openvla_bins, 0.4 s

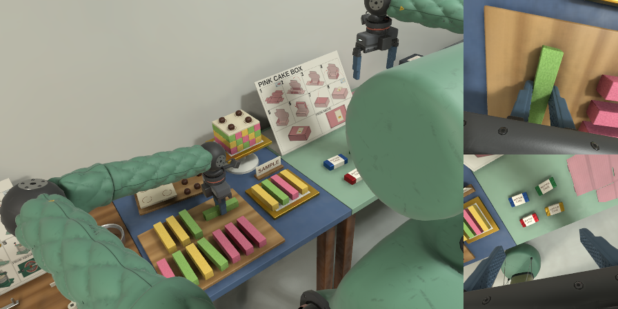R 433 -258 1136, 12 81 58, 93 -30 22, 110. L -35 174 1209, 12 81 58, 47 46 -75, 24. Camera 1642, -12 -81 -58

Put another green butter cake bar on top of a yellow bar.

128 128 128 128 128 128 255 130 107 117 128 124 124 54
